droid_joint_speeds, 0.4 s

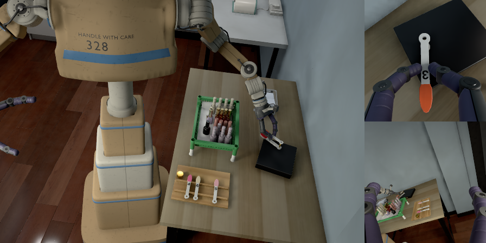R joints 34 49 -3 87 -78 38 154, 427 -246 478, 23 97 -7, 87 -24 -43, 126, tips 0 -74 146, 0 74 147. L joints -44 21 44 85 -27 -14 131, 132 648 71, 52 36 -77, 56 -83 0, 8, tips 0 12 146, 0 -12 147. Torso joints 634. Base. Camera 1113 33 1123, -71 15 -69, 14 99 7

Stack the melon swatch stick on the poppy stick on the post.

[0.00, 0.00, 0.00, 0.00, 0.00, 0.00, 0.00, 0.00, 0.000, 0.000, 0.000, 0.000, 0.000, 0.000, 0.01, 0.00, -0.01, -0.02, 0.01, 0.01, -0.01, 1.00, 0.000, 0.000, 0.000, 0.000, 0.000, 0.000, 0.000, 0.000, 0.000, 0.000]
